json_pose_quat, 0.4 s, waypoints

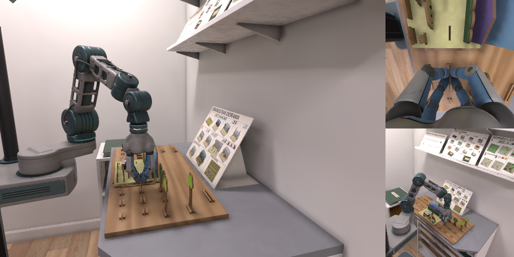R 380 -241 73, 0 0 -100, 59 -81 0, 5, tips 0 -12 157, 13 0 157, 0 13 157, -12 0 157. Base. Camera 200 -1030 410, 42 88 -20, 90 -43 1
{"arm": {"position": [0.380, -0.241, 0.073], "rotation": [0.000, 0.951, 0.309, 0.000], "gripper": 0.005, "thumb": [0.000, -0.012, 0.157], "index": [0.013, 0.000, 0.157], "middle": [0.000, 0.013, 0.157], "ring": [-0.012, 0.000, 0.157]}, "base": [0.000, 0.000, 0.000]}

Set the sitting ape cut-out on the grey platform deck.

{"arm": {"position": [0.381, -0.180, 0.128], "gripper": 0.000, "thumb": [0.000, -0.001, 0.151], "index": [-0.003, 0.000, 0.147], "middle": [0.000, -0.004, 0.148], "ring": [0.004, 0.000, 0.147]}}
